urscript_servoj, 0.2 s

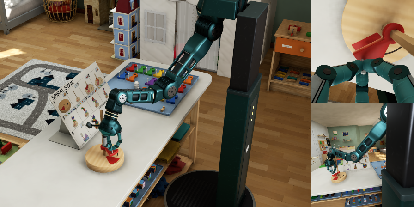R joints -62 40 67 13 -71 158, 330 505 121, 1 -5 -100, -12 -99 5, 0, tips 0 -6 152, 7 4 152, -8 4 152. Torso joints 655. Base. Camera -529 1862 1327, 37 -77 -52, -90 -43 1
servoj([-1.0791, 0.6925, 1.1662, 0.2227, -1.2434, 2.7530])
rq_move(255)
set_thumb([0.000, -0.006, 0.152])
set_index([0.007, 0.004, 0.152])
set_middle([-0.008, 0.004, 0.152])
set_torso([0.655])
set_base([0.000, 0.000, 0.0000])

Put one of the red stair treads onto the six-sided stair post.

servoj([-1.0771, 0.6792, 1.1141, 0.2297, -1.1772, 2.7353])
set_thumb([0.000, 0.004, 0.146])
set_index([-0.011, -0.003, 0.141])
set_middle([0.009, -0.004, 0.142])
set_base([0.000, 0.000, -0.0004])
